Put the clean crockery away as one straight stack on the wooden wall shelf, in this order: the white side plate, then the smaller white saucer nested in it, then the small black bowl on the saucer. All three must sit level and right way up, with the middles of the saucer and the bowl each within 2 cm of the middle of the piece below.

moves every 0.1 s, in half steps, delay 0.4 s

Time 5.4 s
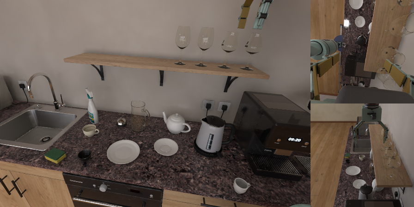C528 R605504447500600500515500599176e613424329

hold
B504500500
B514500500
B527500500
B539500500
B549500500
B555500500
B557500500
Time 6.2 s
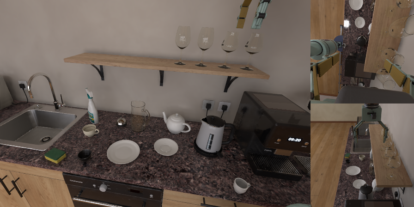C528 R600504447499600500515500599176e607424330

B556500500
B551500500
B543500500
B533500500
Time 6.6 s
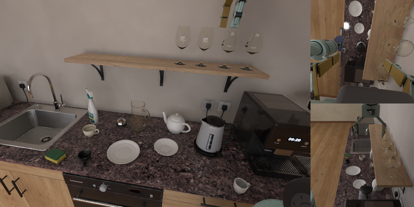C528 R579504450500600500515500599176e591424332

B520500500
hold
hold
hold
